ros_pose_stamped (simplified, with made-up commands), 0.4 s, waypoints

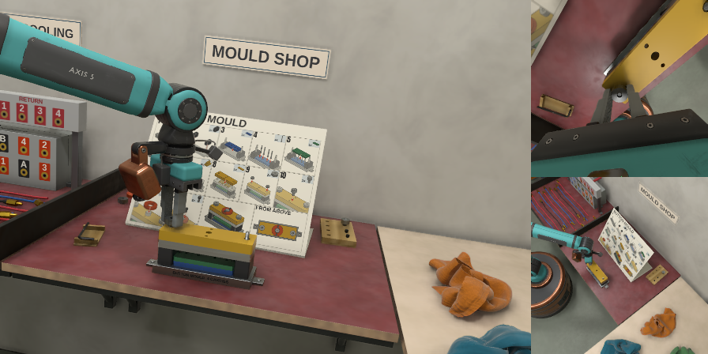R 543 -253 108, 0 0 -100, -25 -97 0, 26. Base. Camera -194 -816 444, 87 43 -24, 47 -88 11
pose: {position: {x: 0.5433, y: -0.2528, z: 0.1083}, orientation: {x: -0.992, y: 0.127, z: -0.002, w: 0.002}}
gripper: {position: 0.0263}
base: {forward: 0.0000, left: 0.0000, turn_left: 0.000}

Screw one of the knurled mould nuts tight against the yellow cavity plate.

pose: {position: {x: 0.5431, y: -0.2529, z: 0.1081}, orientation: {x: -0.991, y: 0.133, z: 0.000, w: -0.002}}
gripper: {position: 0.0364}
base: {forward: -0.0001, left: 0.0001, turn_left: 0.000}
